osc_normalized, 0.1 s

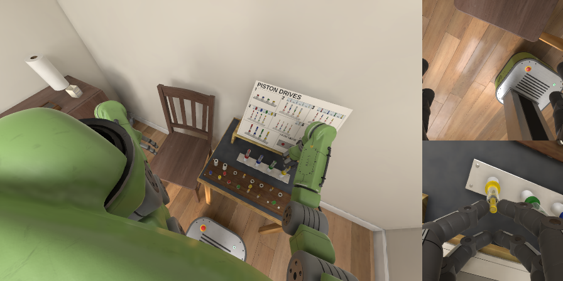R 565 -158 120, 0 0 -100, -38 92 0, 6, tips 18 -10 147, 18 12 147, -18 8 146, -18 -8 145. L 259 504 185, 0 0 -100, 51 -86 0, 126, tips 18 74 147, 18 -74 147, -18 -74 147, -18 74 147. Base. Camera 95 34 822, 49 26 -84, 47 -88 0

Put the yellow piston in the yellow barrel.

[0.000, 0.000, 0.000, 0.000, 0.000, 0.000, 0.75, 0.000, -0.010, -0.002, 0.000, 0.006, -0.001, 0.000, 0.010, -0.001, 0.000, -0.010, -0.001, 0.000, 0.000, 0.000, 0.000, 0.000, 0.000, -1.00, 0.000, 0.000, 0.000, 0.000, 0.000, 0.000, 0.000, 0.000, 0.000, 0.000, 0.000, 0.000, 0.000, 0.000, 0.000]
